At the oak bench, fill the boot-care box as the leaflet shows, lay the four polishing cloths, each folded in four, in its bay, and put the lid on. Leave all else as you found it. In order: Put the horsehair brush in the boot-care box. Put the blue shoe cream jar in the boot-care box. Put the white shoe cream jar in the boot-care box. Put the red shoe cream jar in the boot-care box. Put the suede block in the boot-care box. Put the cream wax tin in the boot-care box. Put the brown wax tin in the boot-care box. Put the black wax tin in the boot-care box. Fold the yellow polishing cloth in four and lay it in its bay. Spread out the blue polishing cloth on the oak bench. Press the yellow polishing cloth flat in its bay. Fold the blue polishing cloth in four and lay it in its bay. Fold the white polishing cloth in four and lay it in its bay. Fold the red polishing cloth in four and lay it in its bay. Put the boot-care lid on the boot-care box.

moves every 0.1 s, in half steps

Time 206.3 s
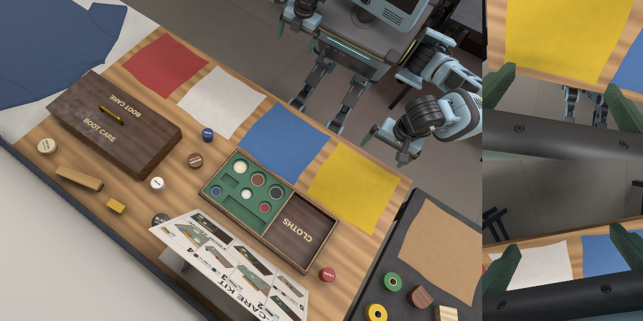C565 R560693449501600500582500443110e501662494 L619701347500600500418500558110e691667364

hold
R500496500e499504493 L500496500
R500488500e495512481 L500488500e496508494
R502478501e496512474 L500476500e493512490
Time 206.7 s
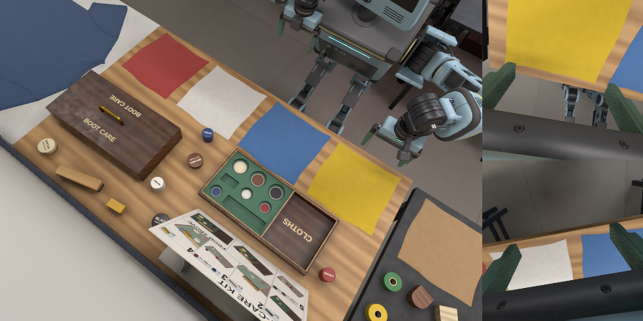C565 R560691449501600500582500443110e501663492 L619699347500600500418500558110e691667363

R502468501e499506473 L502468501e492502492
R500458500e501498472 L502458501e491490496
R500452500499500502500e504490476 L500452500e488484497
R500460500e504486482 L500460500e490482498
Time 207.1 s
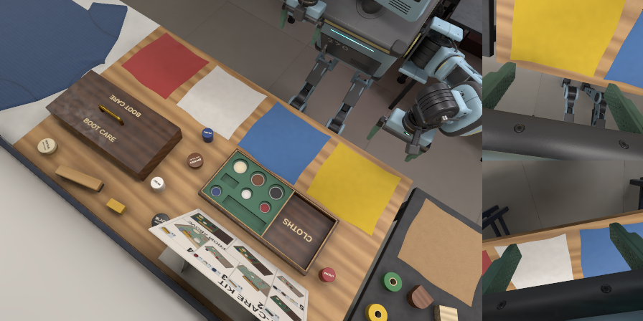C565 R560682449500600500582500443110e501662487 L619689347500600500418500558110e689666362

R500462500500500500500e504482486 L500462500e494478499
R500462500e504478491 L500460500e494474499
R500460500e505472493 L499458502497500501500e494474499
R500458500e504464500 L500458500e495470502
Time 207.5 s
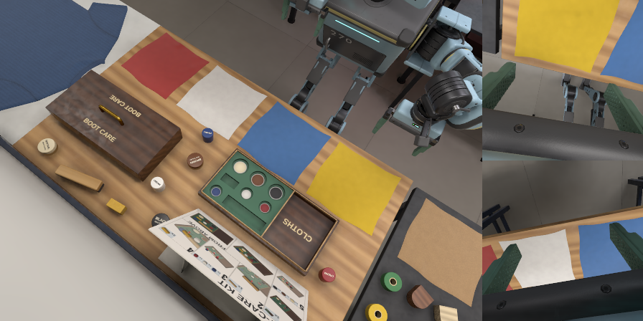C565 R560673449500600500582500443110e502657484 L619680347499600499418500558110e687660362

R502460501e503462503 L500462500500500500500e495468502
R502458501e505460504 L500458500e494464504
R500460500e504462506 L500460500e498464505
R500468500e502468505 L500468500e498468504
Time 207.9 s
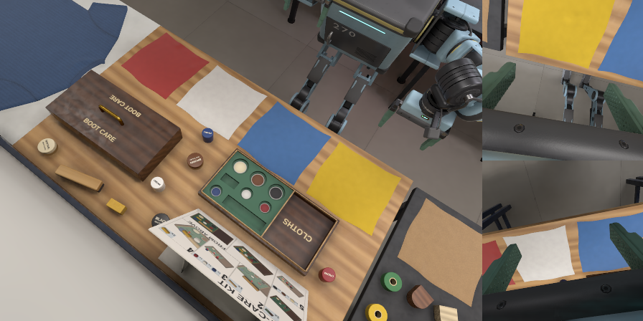C565 R560664449500600500582500443110e503649485 L619671347499600499418500558110e686653363

R500464500497500501500e502464505 L500464500e500464504
R500456500e505456509 L500454500e501454507
R500460500e505458509 L502458501e499458506
R500466500e504464506 L501464503e499466506
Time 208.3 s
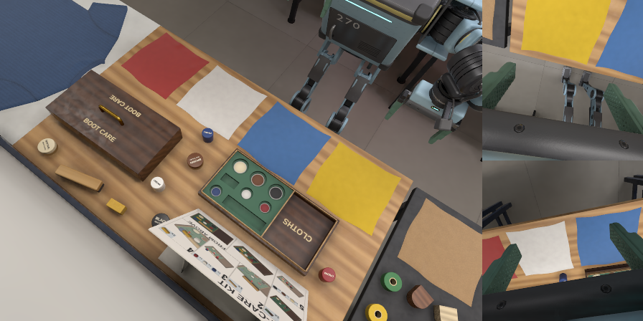C565 R560656449500600499582500443110e504640487 L619662347499600499418500558110e686644364

R500466500e504466506 L500466500e499468506
R500468500e504468506 L498468499e499468506
R500466500e505464509 L500466500e499464506
R500462500e507460510 L500464500e500462509
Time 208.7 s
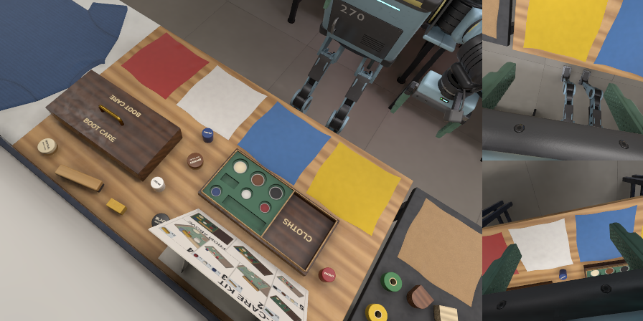C565 R560649449500600499582500443110e505632488 L619655347499600499418500558110e686636366

R500466500e507466510 L500468500e498466510
R500474500503500499500e505468513 L501476498e500468511
R499484497e504474515 L499486497e500474509
R497498497 L497504497503500499500
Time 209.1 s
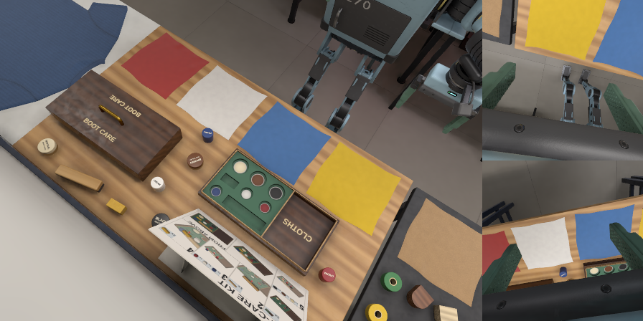C565 R560643449500600500582500443110e506625491 L619650347499600499418500558110e686629368

hold
R498500499
hold
R501496503500500500500 L501496503
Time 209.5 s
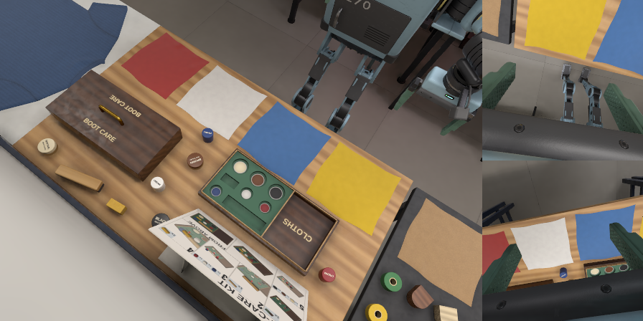C565 R560644449500600500582500443110e506626491 L618651347500600500418500558110e685630368

hold
R480498496497502501500
R456500492496502505500e487496534
R430502489493502506500e483486558
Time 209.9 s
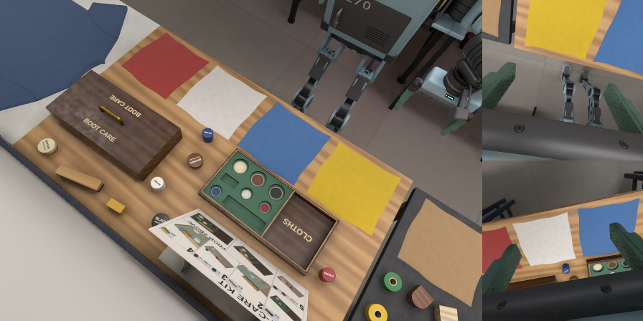C565 R555644448499600499582500442110e505626494 L619651347500600500418500558110e685630368

R414500487490502507500e485480570
R406500485490502509500e488476573
R406500485490502509500e494476569 Le500500500
R405500483490502509500e497480562
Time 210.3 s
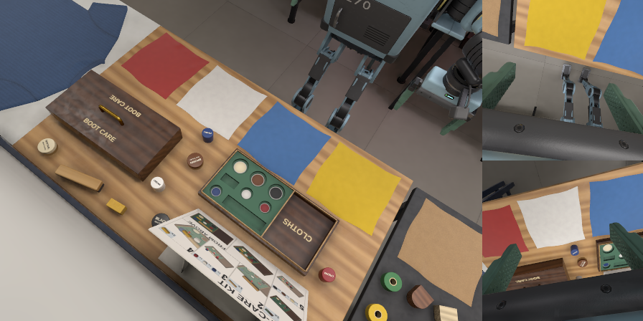C565 R533644444493599491581500441110e502621510 L618651347500600500418500558110e685630368

R405500483490502509500e497492547
R404500484490504509500e495506531
R407500483490504509500
R407502483490502509500
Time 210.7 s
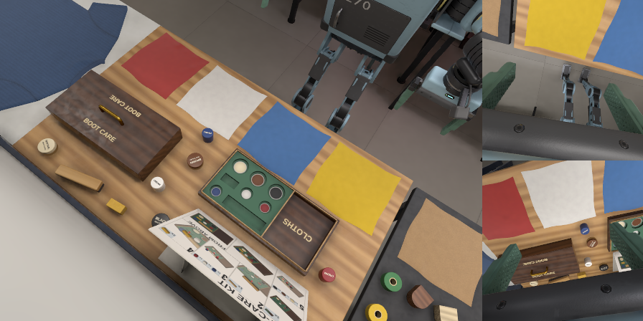C565 R512645441487598484579500439110e501622518 L618651347500600500418500558110e685630368

R405500483490502509500
R407500483490504509500
R407500483490504509500
R407500483490502509500
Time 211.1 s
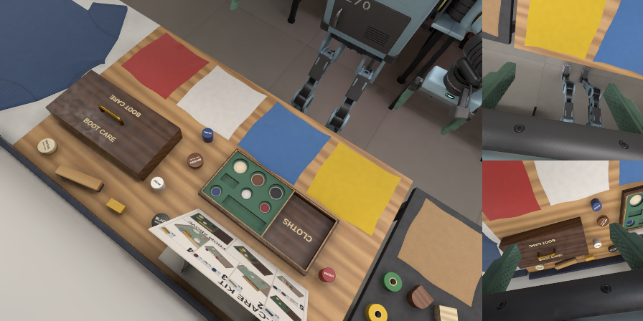C565 R491645437481595477578500437110e500625520 L618651347500600500418500558110e685630368

R407502483490502509500
R421500485492504508500
R444500489493502506500e500498500
R470500493
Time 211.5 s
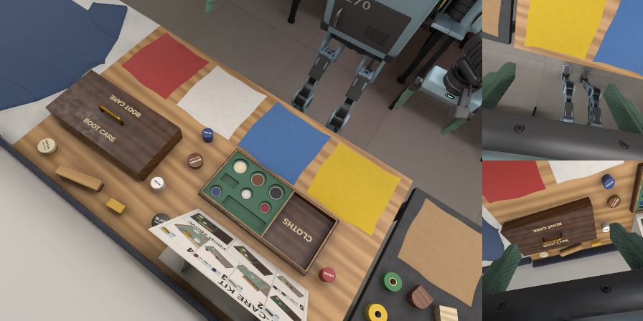C565 R475645435477593472577500436110e500626520 L618651347500600500418500558110e685630368

hold
hold
hold
hold
R500498500
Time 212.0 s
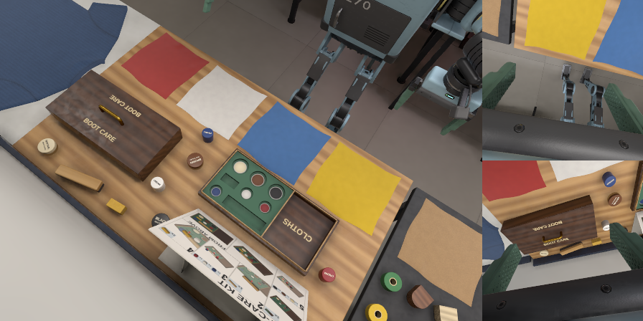C565 R475645435476593471577500436110e500626520 L618651347500600500418500558110e685630368

B501499501
B504497503
B510492507
B516487512
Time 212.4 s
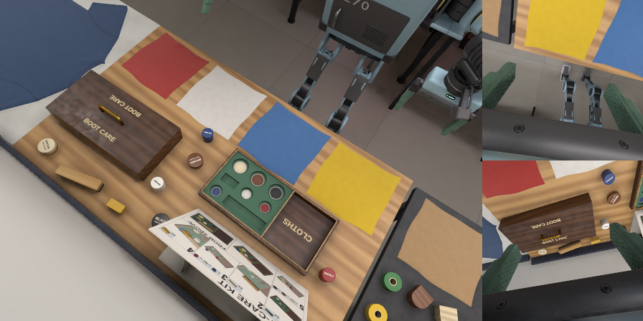C565 R473644432477593471578500437110e497626518 L618651346499600500417499556110e684630368

B522483517
B527479521
B532476524
B537473528
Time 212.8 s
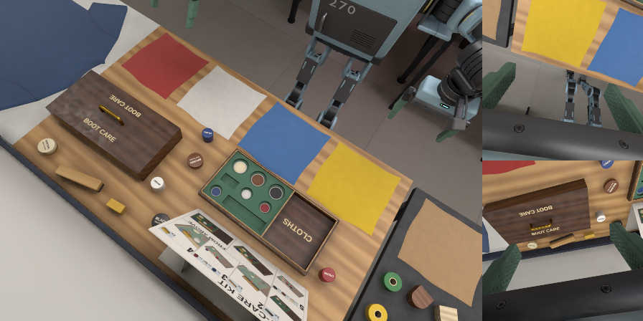C565 R462644415479593469582500443110e483626504 L613651340499600500414500551110e678630366

B540470531
B542468532
B545466534
B547466535
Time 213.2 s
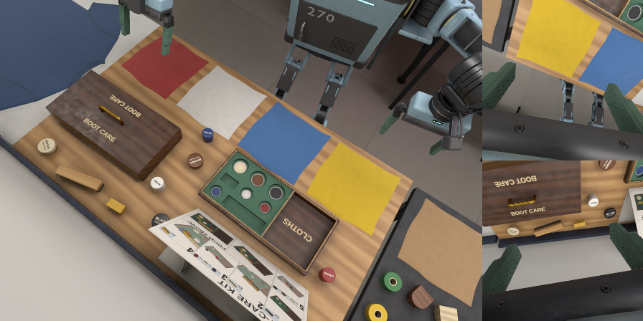C565 R450645393482593468587500450110e460626481 L606651331500600500410500543110e668630363

L501500498 B547465536
B547465536
B546466535
B545466534
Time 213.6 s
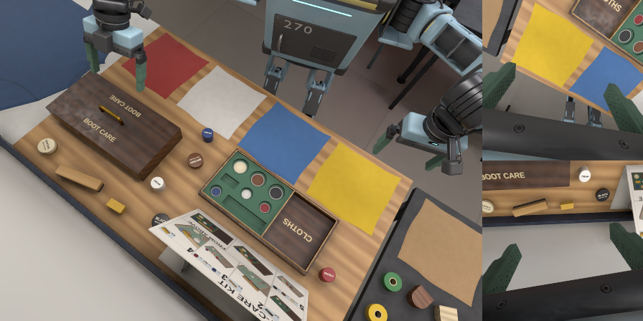C565 R436645360486593466592500461110e438626452 L599651318500600500405500531110e658630358

B542468532
B539471530
B536474527
B532476524
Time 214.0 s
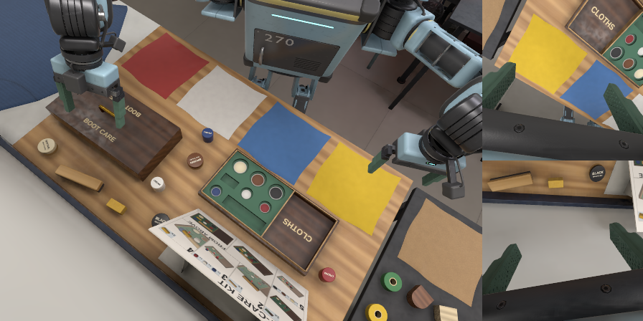C565 R430645338489593465595500469110e422626426 L596651309500600500403500524110e650630353

B526480521
B521484516
B515488512
B510492508
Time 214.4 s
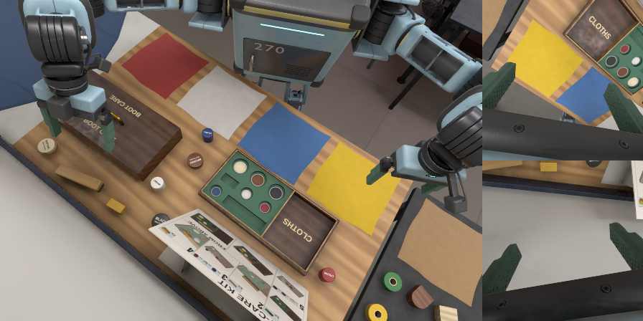C565 R427645322491593464597500474110e414626411 L594651303500600500402500518110e646630350

hold
hold
hold
hold
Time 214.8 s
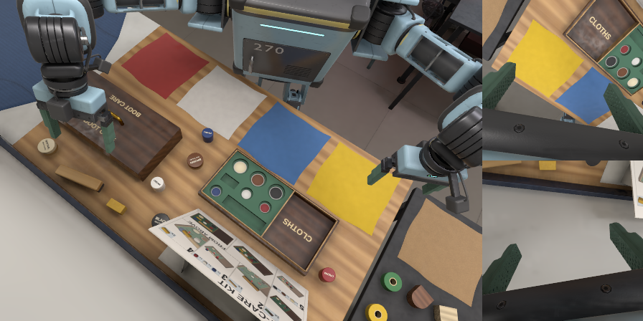C565 R427645322491593464597500474110e414626410 L594651303500600500402500518110e646630350

hold
hold
hold
hold
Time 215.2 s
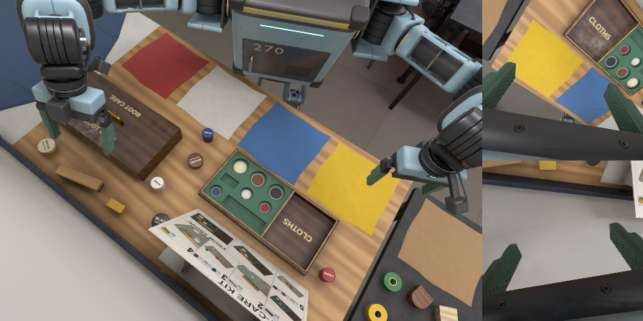C565 R427645322491593464597500474110e414626410 L594651303500600500402500518110e646630350

R497510503501508498500
R490522507502518496495
R485532509503528493500
R483536510503534493497
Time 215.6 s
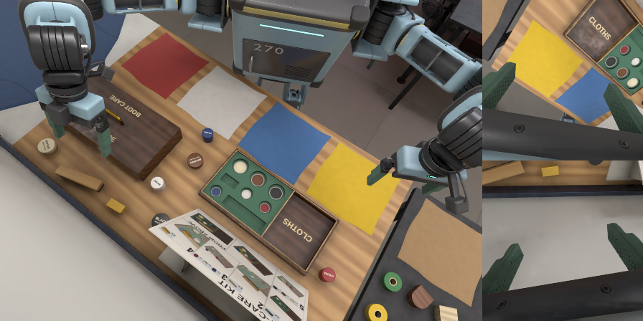C565 R425649323489594467593497462105e413628411 L594651303500600500402500518110e645630350

R483540510503534493500
R483540510504534491497
R482540512506536492500
R482540512505536493496
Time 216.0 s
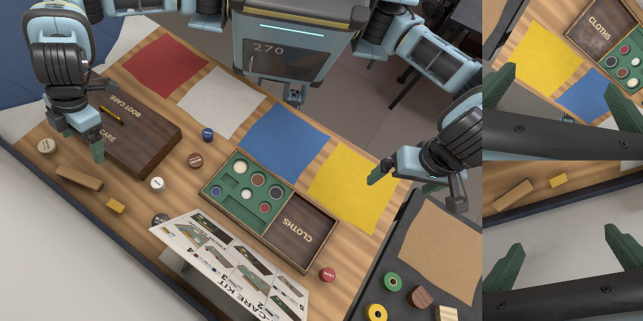C565 R420659326487596474576494436095e412631411 L594651303500600500402500518110e645630350

R483540510503534493500
R484540511503534493497
R484540512504534491500
R482540512504534491497
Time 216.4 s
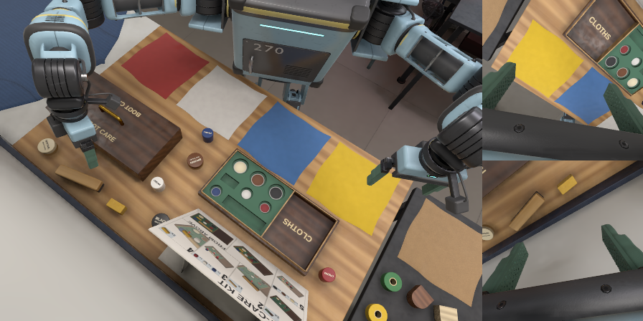C565 R417667328487597480559492420092e411634412 L594651303500600500402500518110e645630350

R483540510503536493500
R484540511505536493497
R484538511506534492500e498506504
R484540511504534491497
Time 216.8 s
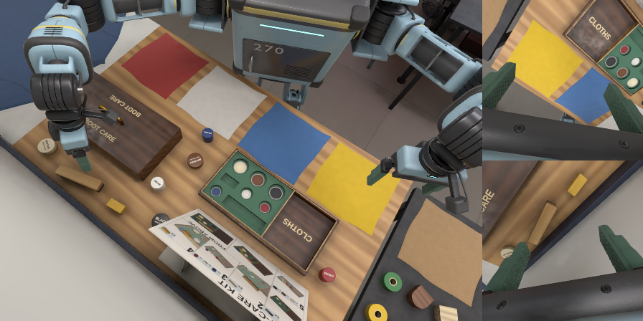C565 R414676330488598487535492407086e410637413 L594651303500600500402500518110e646629350

R484538511503534493500
R484540511503534493496
R484540511503534493500
R484540511503534493497
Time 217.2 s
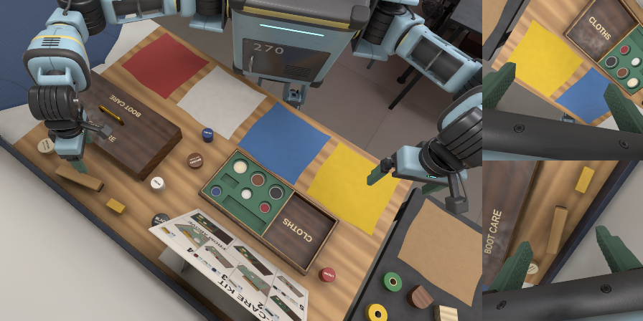C565 R410686333492599493505494400076e410639413 L594651303500600500402500518110e646629350

R484538511504536491500
R484538511504536491497
R484540511505534493500
R484538511505532493500
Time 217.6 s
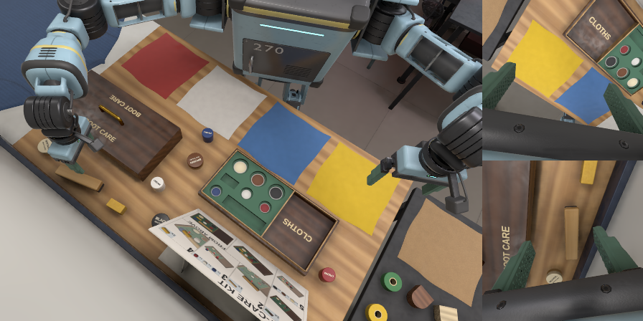C565 R406694335497600499478498402073e409643413 L594651303500600500402500518110e646629350

R490530509502526495500
R493522506502520496500
R497512503501510498500
hold
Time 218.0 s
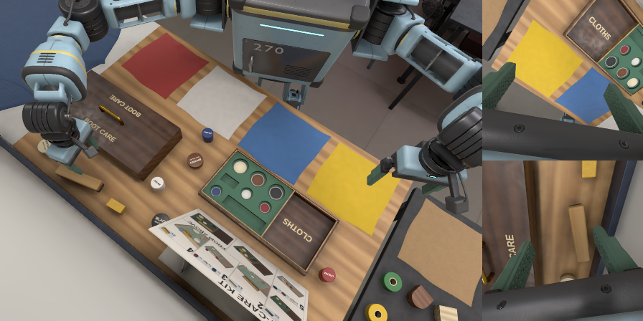C565 R405698336500600500466500406073e409645414 L594651303500600500402500518110e646629350

R500498500500500500500
hold
hold
hold
R487520501500500500495
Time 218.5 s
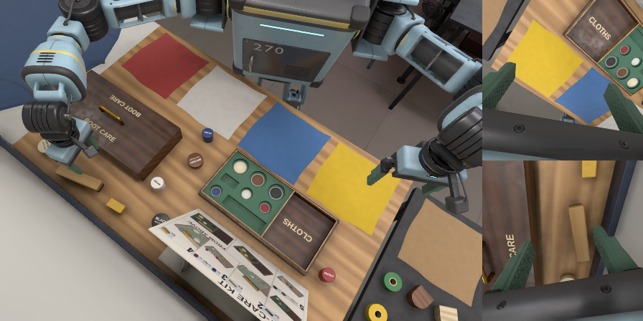C565 R405698336500600500466500406073e409645414 L594651303500600500402500518110e646629350

R470542504500502500490
R456562507
R448570508500504500495
R446576509500504500500
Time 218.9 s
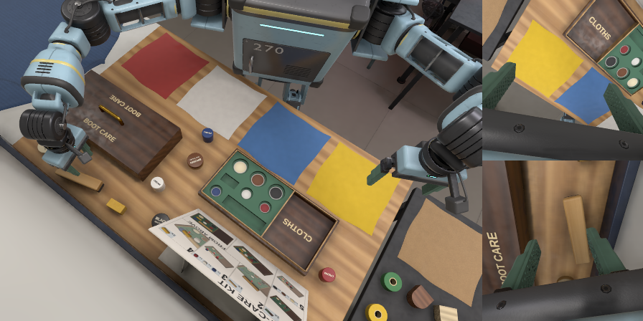C565 R396710338500600500464500407058e409649413 L594651303500600500402500518110e646629350

R447574507500504500497e507520490
R456560507
R469542506
R486522503
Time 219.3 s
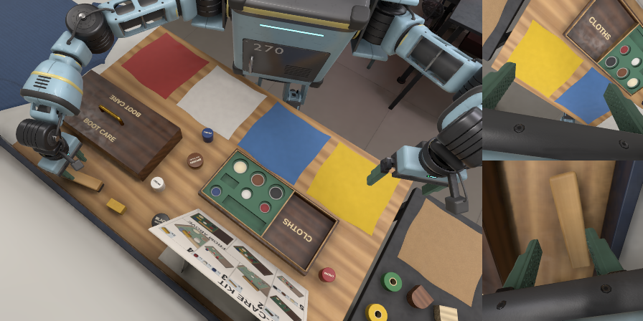C565 R386724339500600500462500407055e410653411 L594651303500600500402500518110e645630350

R496506500
hold
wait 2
R498504499
R497508497
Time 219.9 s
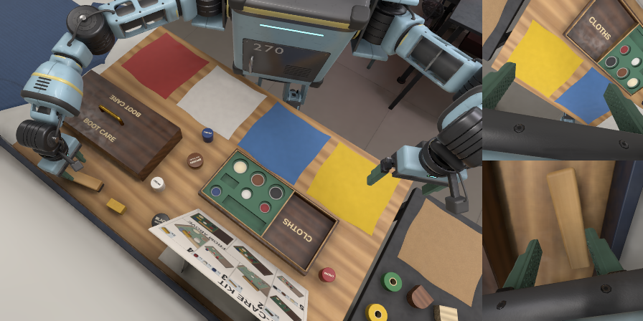C565 R386725339500600500462500407055e411654411 L594651303500600500402500518110e645629350

R497510497
R497510497
R497510497
R497510497
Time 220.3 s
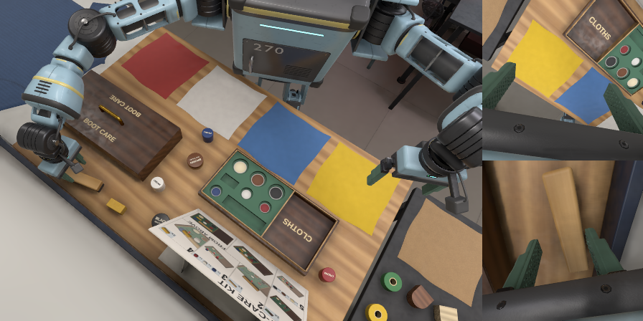C565 R385727338500600500462500407055e412655409 L594651303500600500402500518110e645630350

R495510496
R495512496
R497510497
R497510497
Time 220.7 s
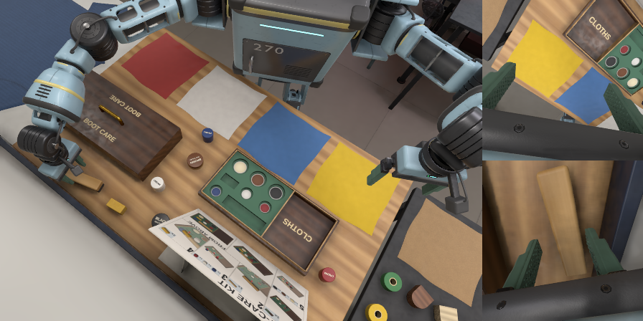C565 R384729337500600500462500407055e413656407 L594651303500600500402500518110e645630350

R497510497
hold
R498502499
hold
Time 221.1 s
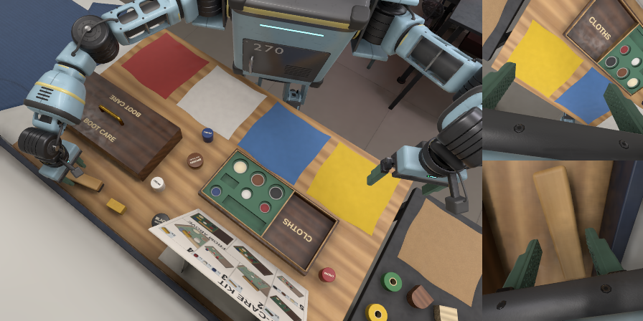C565 R384731337500600500462500407055e413657406 L594651303500600500402500518110e645629350

R500500500
hold
R500506500
R500514500500500500496
R501522498
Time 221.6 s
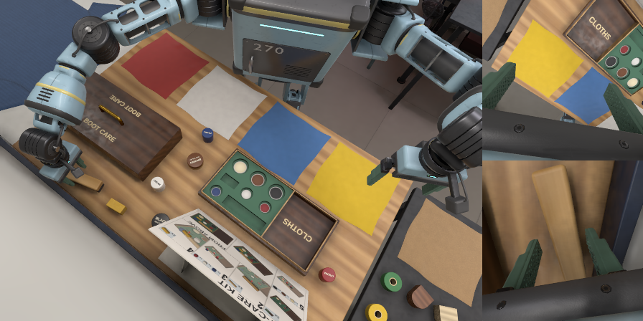C565 R384732337500600500462500407055e414658406 L594651303500600500402500518110e645629350

R499526497500500500497
R499524497
R500516500
R500508500
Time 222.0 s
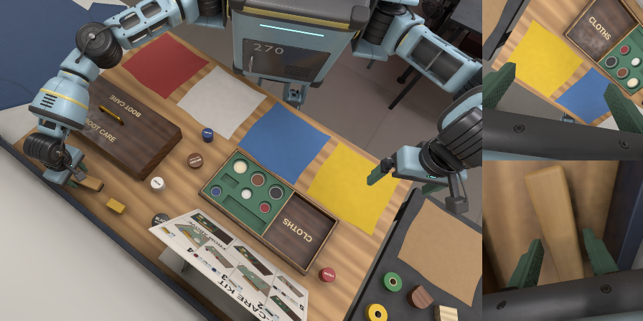C565 R384737337500600500462500407050e415660404 L594651303500600500402500518110e645630350

R500504500
hold
hold
R500500500500500500495
hold
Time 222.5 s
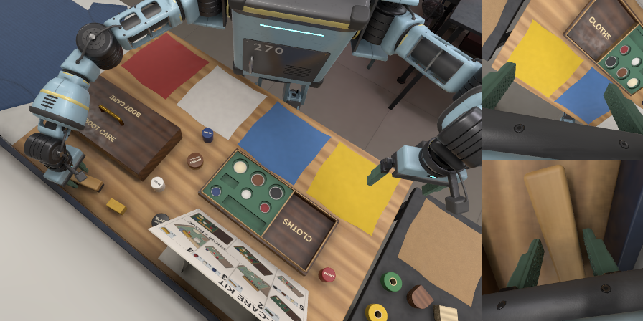C565 R384737337500600500462500407049e415661404 L594651303500600500402500518110e645629350

R500500500500500500495
R500500500500500500495
hold
R500500500500500500495
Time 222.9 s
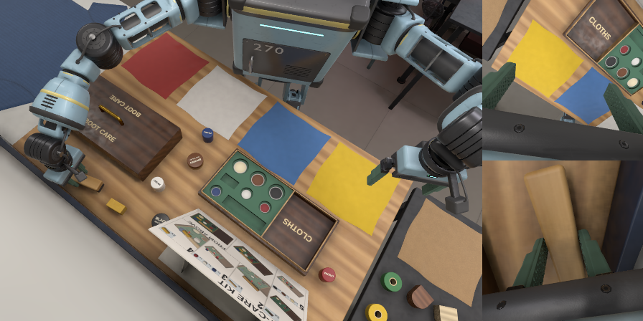C565 R384737337500600500462500407040e415661404 L594651303500600500402500518110e645629350

hold
R500500500500500500495
hold
R500500500500500500495
hold
R500500500500500500504
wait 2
R502476501
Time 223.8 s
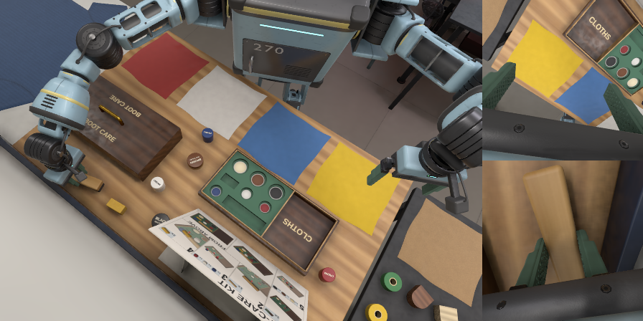C565 R384737337500600500462500407035e415661404 L594651303500600500402500518110e645629350

R502448501
R504424500
R513416501
R534422502500502500500
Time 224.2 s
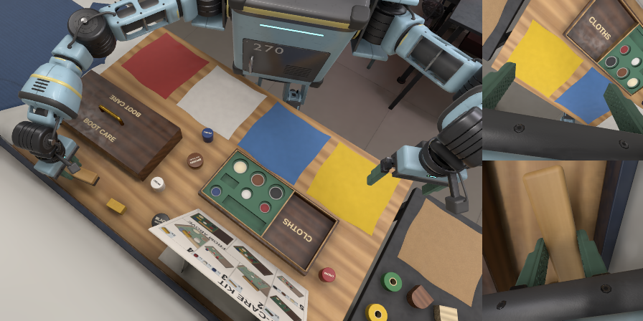C565 R385723337500600500462500407035e412654408 L594651303500600500402500518110e645629350

R559436504500504500500
R578462506500506500500
R590482504501506498500
R594492504501506498500e496488509
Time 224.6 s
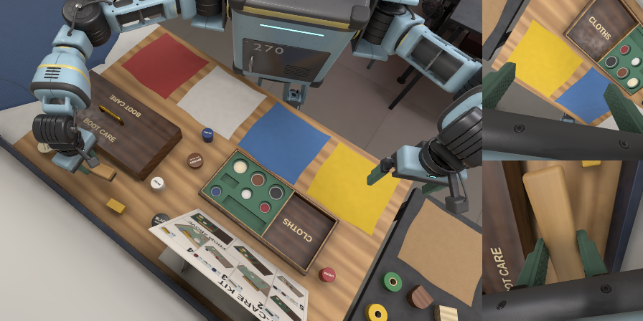C565 R404713338499600500458500409035e409650414 L594651303500600500402500518110e645630350

R594494504498506499500
R594494504498506499500
R594494504501506498500
R594494504501506498500
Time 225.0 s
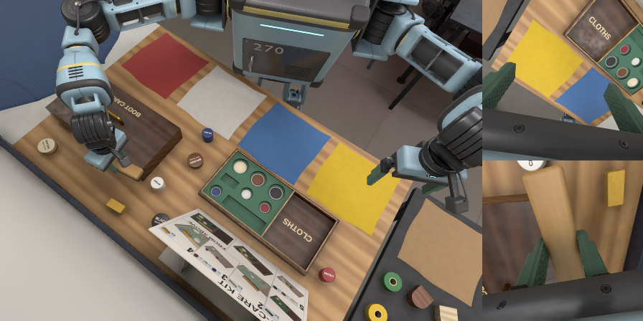C565 R424712338499600500454500411035e409648414 L594651303500600500402500518110e645629350

R592494503501506498500
R594494504500506500500
R594494504500506500500e513492471
R592494503499506497500e516492468
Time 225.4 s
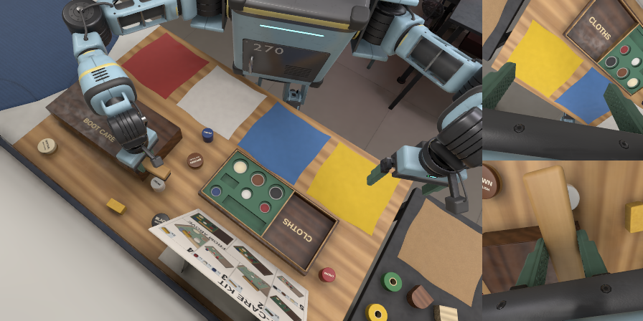C565 R445711339499600500450500413035e411648409 L594651303500600500402500518110e645630350

R593494501499506497500e520496463
R596494496500506500500
R594502491500506500500
R592502479501506498500
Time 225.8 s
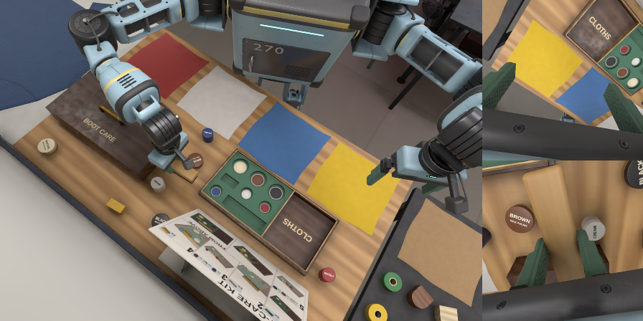C565 R466710337499600500446500416035e417647399 L594651303500600500402500518110e645630350

R587504470501504498500
R585506461498504499500
R583508455498504499500e560500437
R581510455500504500500
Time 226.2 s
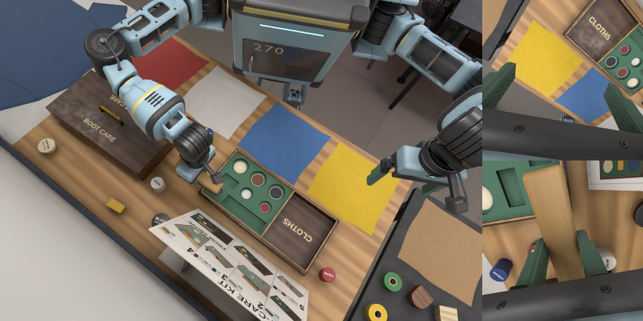C565 R484712329500600500443500418035e429648385 L594651303500600500402500518110e645630350

R581510455
R582510453498504499500
R579510454498504499500
R579510454500504500500
